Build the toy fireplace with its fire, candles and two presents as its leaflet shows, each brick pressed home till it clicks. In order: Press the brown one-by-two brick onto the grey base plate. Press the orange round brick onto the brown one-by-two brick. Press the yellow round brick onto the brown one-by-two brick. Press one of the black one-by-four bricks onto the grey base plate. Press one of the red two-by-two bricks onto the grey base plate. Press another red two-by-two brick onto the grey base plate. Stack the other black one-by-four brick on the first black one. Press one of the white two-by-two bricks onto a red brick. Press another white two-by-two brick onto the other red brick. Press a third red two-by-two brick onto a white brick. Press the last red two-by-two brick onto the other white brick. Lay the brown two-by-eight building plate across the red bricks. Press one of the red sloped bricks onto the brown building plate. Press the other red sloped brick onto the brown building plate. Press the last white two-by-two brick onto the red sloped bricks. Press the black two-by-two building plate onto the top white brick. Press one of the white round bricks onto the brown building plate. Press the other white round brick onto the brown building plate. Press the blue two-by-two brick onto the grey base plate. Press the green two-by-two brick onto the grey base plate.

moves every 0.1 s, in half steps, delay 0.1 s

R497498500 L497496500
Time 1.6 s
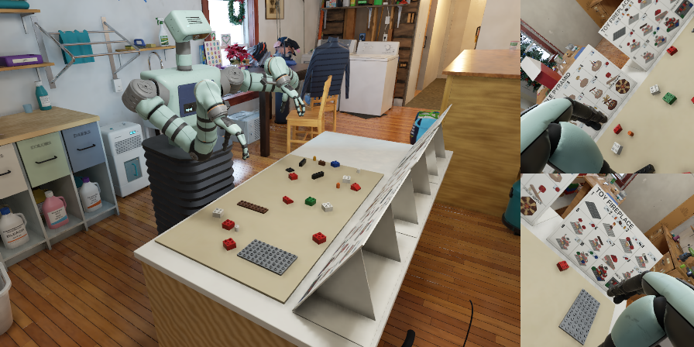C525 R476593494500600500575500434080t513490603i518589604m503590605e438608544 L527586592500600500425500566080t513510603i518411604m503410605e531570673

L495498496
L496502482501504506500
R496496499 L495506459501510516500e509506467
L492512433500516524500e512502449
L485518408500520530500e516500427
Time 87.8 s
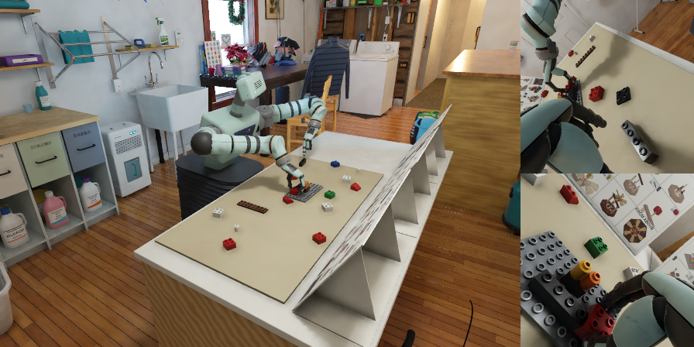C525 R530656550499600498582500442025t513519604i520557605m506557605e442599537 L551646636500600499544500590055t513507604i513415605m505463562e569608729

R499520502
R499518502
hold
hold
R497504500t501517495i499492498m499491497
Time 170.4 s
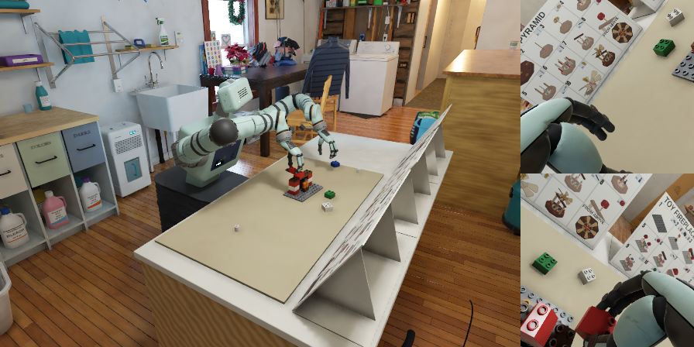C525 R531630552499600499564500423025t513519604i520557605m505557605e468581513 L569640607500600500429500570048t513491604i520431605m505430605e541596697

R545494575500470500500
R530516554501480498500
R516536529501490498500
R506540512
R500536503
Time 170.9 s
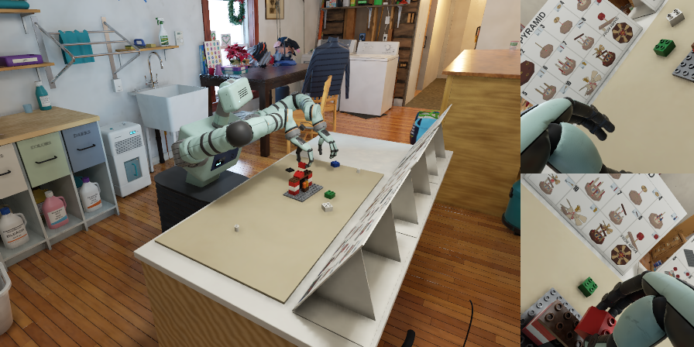C525 R539636565498600499576501434025t513519604i520557605m505557605e477587520 L569640607500600500429500570048t513491604i520431605m505430605e541596697

R497520500
hold
hold
hold
R494500498502498497500
R491502496504496495500
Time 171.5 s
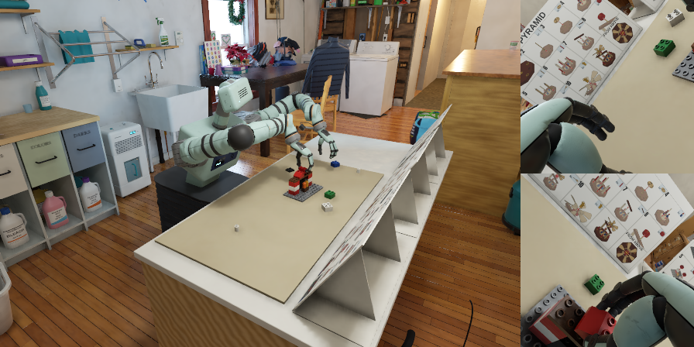C525 R539639565499600499576501435025t513519604i520557605m505557605e477589519 L569640607500600500429500570048t513491604i520431605m505430605e541596697

R492500497
R496502499
R498504499
R500504497 L497496500
R497506498
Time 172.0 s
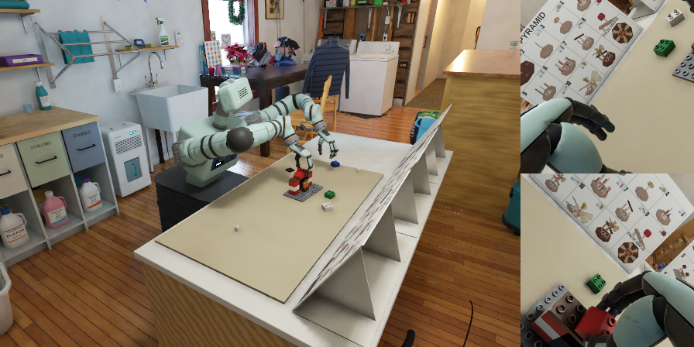C525 R539640564500600500577500436025t513519604i520557605m505557605e477590518 L569640607500600500429500570048t513491604i520431605m505430605e541596697

R496508499
R496514499
R497522500
R497518500
hold
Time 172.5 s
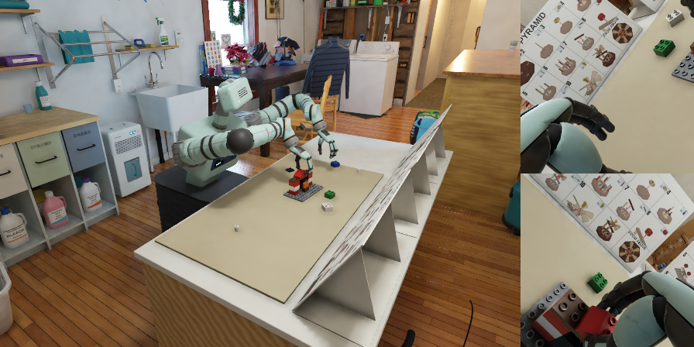C525 R539642564501600500577500436025t513519604i520557605m505557604e477591518 L569640607500600500429500570048t513491604i520431605m505430605e541596697

hold
hold
R496506499t502525491i498487496m500488496e504516495
R496498499t501509498i500495499m500496499e502510497
R496498499t500499500i500501500m500501500
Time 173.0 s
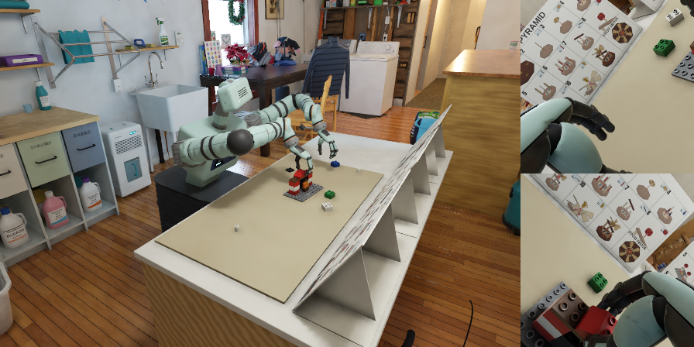C525 R539641564500600501577500436026t513519604i520557605m505557605e478592517 L569640607500600500429500570048t513491604i520431605m505430605e541596697

Rt500499500
Rt500499500i500502500m500502500
R497494500t500499500i500502500m500502500 L495496496t500499500m500501500
R497474500t500495500i500505500m500506500 L495498476500504500500
R494454495500498500500t500494500i500506500m500507500 L492502453500510500500
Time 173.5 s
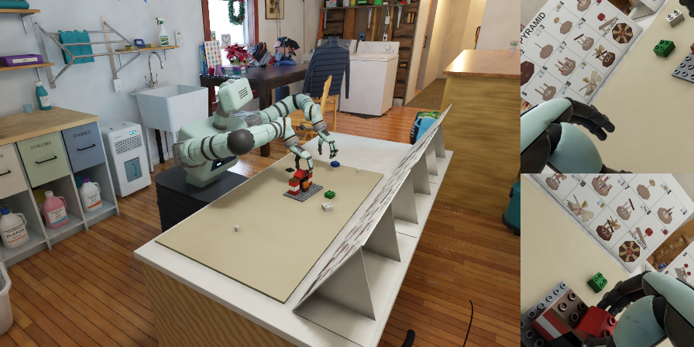C525 R539639564500600500577500436033t513515604i520561605m505562605e477590518 L569640605499600500430500571047t513490604i520431605m505431605e542596696

R482448474500496500500t500496500m500505500 L487504426501514498500e538496434
R469454450500494500500t500499500m500501501 L485504408501516498500e542496415
R456478428500492500500 L482506398498518499500e539500409
R449502416500490500500t500498500i500503500m500502500 L482508395498520499500e536510410
R446510414500488500500t500497500i500504500m500504500 L485506395498520499500e526514403
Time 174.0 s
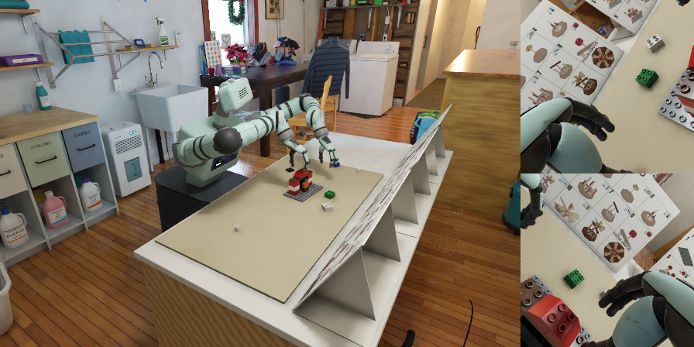C525 R530632550501600501581500441042t513512604i520566605m505566605e464589504 L566642580500600501442499582046t513490604i520431605m505431605e552596674

R446510414499488502500i500503500 L486506396498520499500
R446510414499488502500 L485506398498520499500
R446512414499488502500 L484506397498518499500
R446512414499490502500 L484506397498518499500
R446512414502490501500 L485508398498520499500
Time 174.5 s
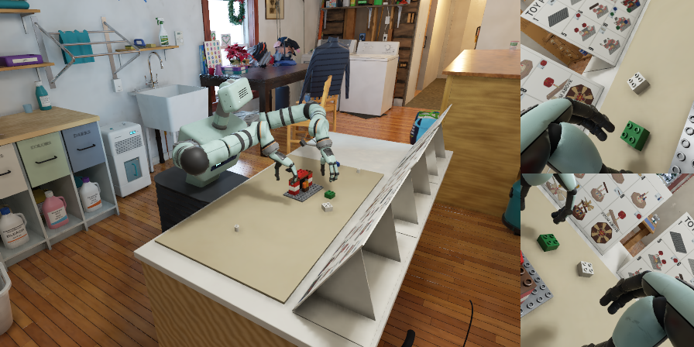C525 R514636523500600500588500452048t513509604i520569605m505570605e438598488 L561645548500600501460499592046t513490604i520431605m505431605e555599646

R446510414502488501500 L486508403496518499500
R447510417499488502500 L487506412496516499500
R450510422499490502500 L491504434498512499500
R456508428500490500500 L493502458498508499500
R466504445500492500500 L497498480
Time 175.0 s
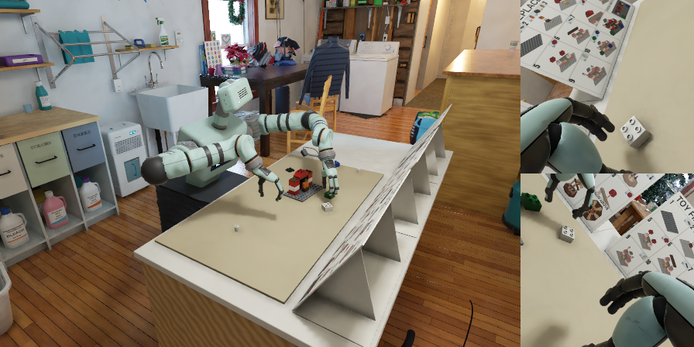C525 R501639502500600501592500461048t513509604i520569605m505570605e409602485 L559647530500600501471499596046t513490604i520431605m505431605e551605626

R477502466497494500500 L498498496
R491500486
R497498498
R499496502
hold
hold
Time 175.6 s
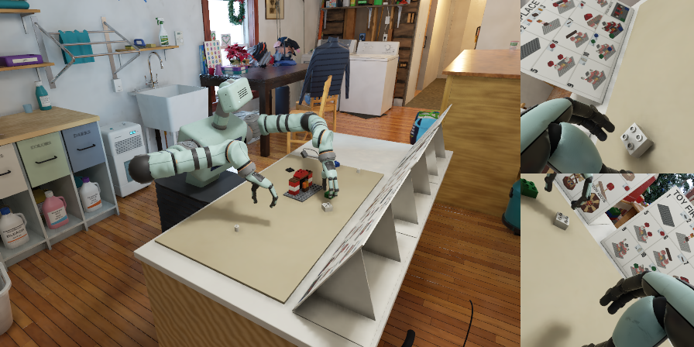C525 R498640497500600500593500463048t513509604i520569605m505570605e404601486 L559647529500600500471500596046t513490604i520431605m505431605e551605625

hold
R501496506 L501496506
L503496507
R501496506
hold
hold
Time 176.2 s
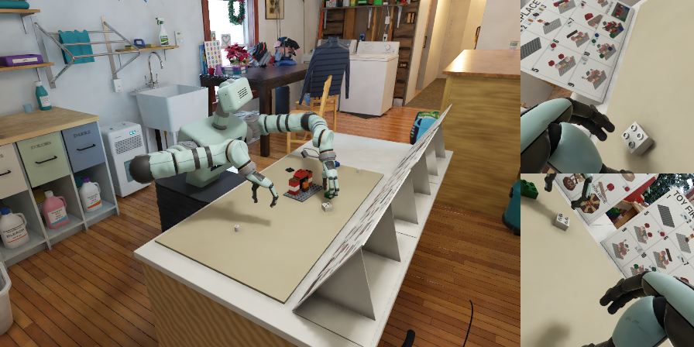C525 R498640498500600500593500463048t513509604i520569605m505570605e405601486 L559647529500600500471500596046t513490604i520431605m505431605e551605626

L494510488500502500500
L492524474
L491532471
L490536476t500497500i500503500m500503500
L494532488t500495500i500505500m500505500e492518480
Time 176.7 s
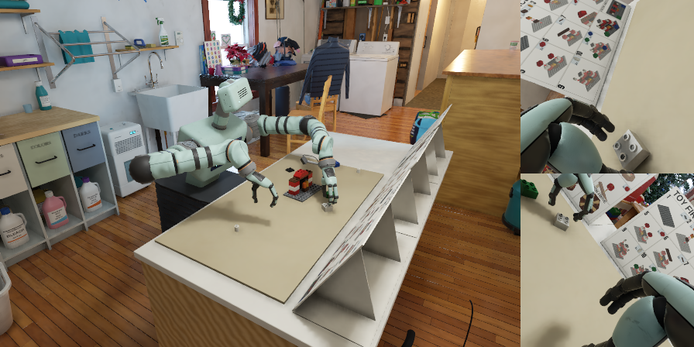C525 R498640498500600500593500463048t513509604i520569605m505570605e405601486 L557654523500600501472499596045t513490604i520431605m505432605e548610619

L498524499t500495500i500505500m500505500
L499512502t500496500i500505500m500505500
L498502503t500496500i500505500m500505500
L498498503t500496500i500505500m500505500
Lt500496500i500505500m500505500
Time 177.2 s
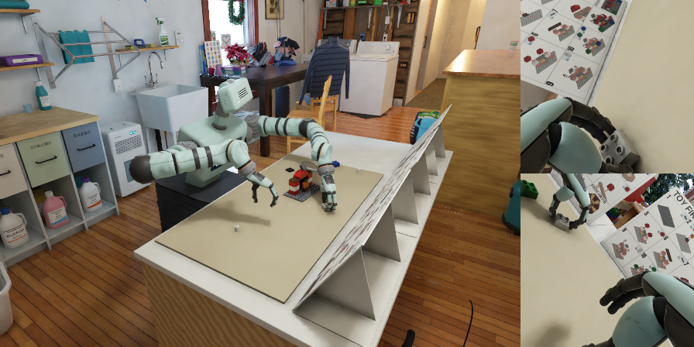C525 R498640498500600500593500463048t513509604i520569605m505570605e405601486 L557658522500600500472500596031t513483604i520439605m505440605e548611619

Lt500496500i500505500m500505500
Lt500499500i500501500m500501500
Lt501487497i499505498m500505497
Lt502475492i498511496m500511495
L498494503t503467487i498516495m500515493
L498474503
